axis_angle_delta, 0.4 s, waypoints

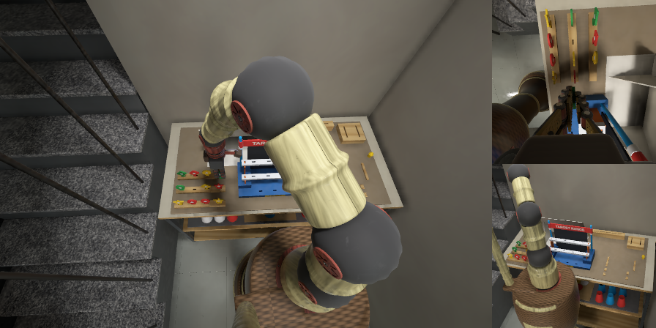R 466 236 201, 0 1 -100, 100 -10 0, 5. Base. Camera 42 186 1035, 48 -7 -88, -14 -99 0

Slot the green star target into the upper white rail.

position: 4.5 -14.6 6.2; rotation: -0.96 0.26 0.03 0.7; gripper: 0.0
base: 0.0 0.0 0.0
